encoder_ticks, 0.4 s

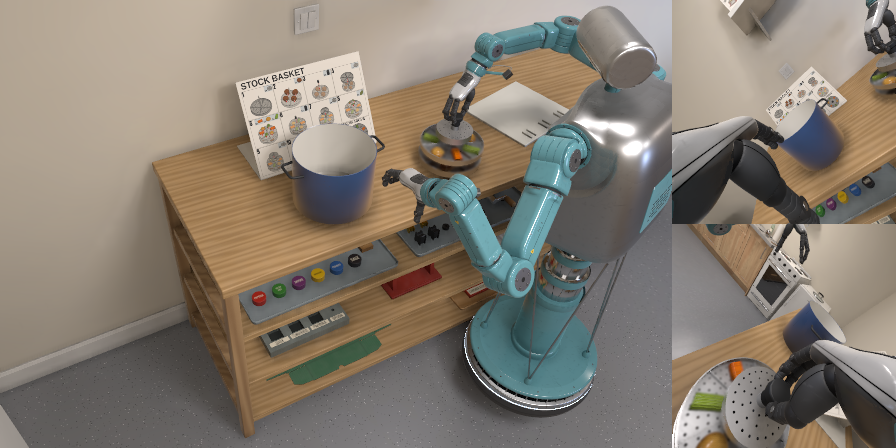R joints 97 23 -87 95 95 -56 -11, 467 31 1011, 1 -1 -100, 14 99 -1, 29, tips 14 24 124, 25 68 125, 6 68 125. L joints -13 44 80 122 90 -97 -19, 291 520 1092, 34 -6 -94, -92 16 -34, 96, tips 15 12 123, 21 -106 124, 4 -106 125. Torso joints 299. Base. Camera -350 1477 2128, 47 -53 -70, -72 -69 3
3149,2304,1054,3133,3134,1409,1924,29,14,24,124,25,68,125,6,68,125,1905,2545,2962,3434,3071,950,1836,96,15,12,123,21,-106,124,4,-106,125,299,0,0,2048

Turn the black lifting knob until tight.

3183,2288,998,3291,2748,1309,2684,14,18,49,117,23,57,122,6,58,122,1905,2546,2959,3433,3069,951,1836,96,15,12,123,21,-106,124,4,-106,125,300,0,0,2048
